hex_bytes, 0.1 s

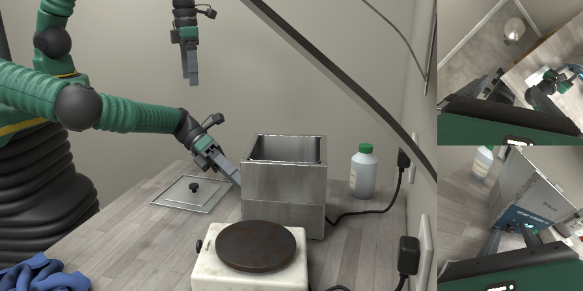R 39 408 814, 63 45 -63, -18 -70 -69, 52. L -93 196 1098, 0 100 0, 23 0 -97, 110. Camera 459, -2 35 94, 100 5 0

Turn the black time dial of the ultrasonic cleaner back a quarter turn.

8058077758008008007CD800800800800800800000
